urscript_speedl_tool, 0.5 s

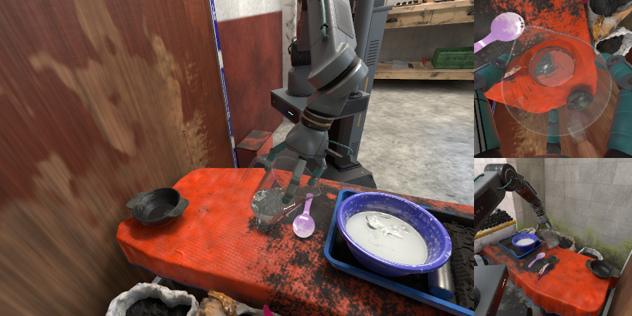R 86 350 414, -32 95 -1, -92 -32 -23, 112, tips 0 -61 147, 56 34 147, -56 34 148. Camera 1024, -7 54 84, 99 12 0

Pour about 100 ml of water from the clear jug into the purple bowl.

speedl(in_tool([-0.110, 0.199, 0.068, 0.26, 0.00, 0.65]), a=5)
rq_move(80)
set_thumb([0.000, 0.000, 0.000])
set_index([0.000, 0.000, 0.000])
set_middle([0.000, 0.000, 0.000])
